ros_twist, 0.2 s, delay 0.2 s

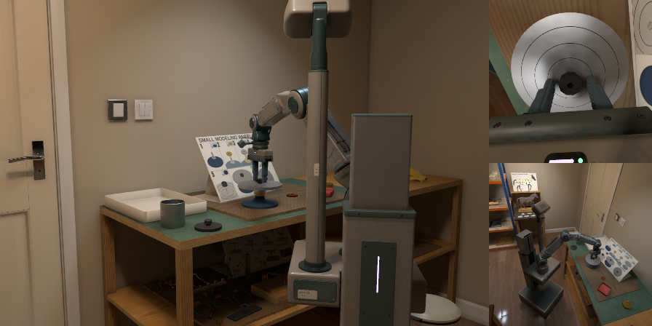R 508 385 120, 0 1 -100, 71 71 0, 47. Base. Camera -1281 130 419, 98 17 -13, 17 -98 0

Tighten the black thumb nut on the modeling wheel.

twist: {linear: {x: 0.001, y: -0.003, z: 0.003}, angular: {x: -0.01, y: 0.01, z: 1.94}}
gripper: {position: 0.047}
cmd_vel: {linear: {x: 0.000, y: 0.000}, angular: {z: 0.00}}
